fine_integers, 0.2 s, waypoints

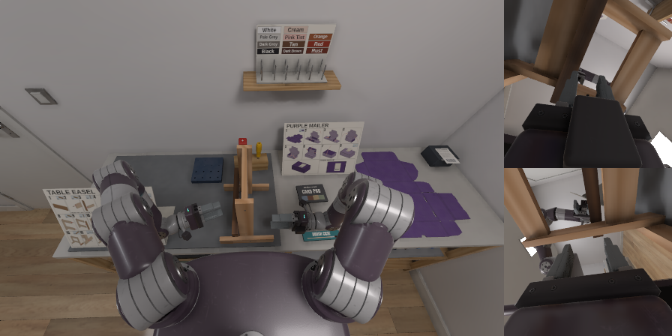R 301 -95 192, 0 100 0, 0 0 -100, 57. L 355 127 203, 34 -94 -4, 25 5 97, 37. Base. Head -1 53. Camera 16 -1 925, 60 -1 -80, -2 -100 0
30138,-9515,19248,-15732,40,-15,5744,35504,12705,20311,15333,4807,736,3699,0,0,0,-223,9246

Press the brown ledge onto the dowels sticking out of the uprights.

30102,-11114,20248,-15773,-67,27,5744,38525,13638,23311,14930,5857,1838,5096,0,30,-1,-218,9245
